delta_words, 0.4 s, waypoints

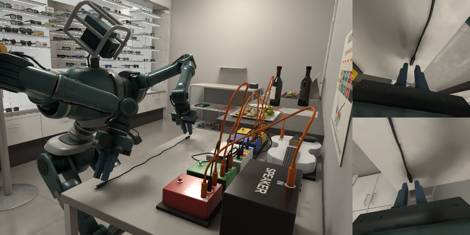R -198 324 654, -25 86 -44, 88 1 -48, 18. L 70 323 1149, 23 87 43, -88 1 47, 18. Base. Camera 1179, 1 22 98, 100 -4 0

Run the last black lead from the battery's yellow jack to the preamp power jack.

R down 24 near 1 tipaway 0 L right 1 down 24 away 2 tipaway 0 B500500500
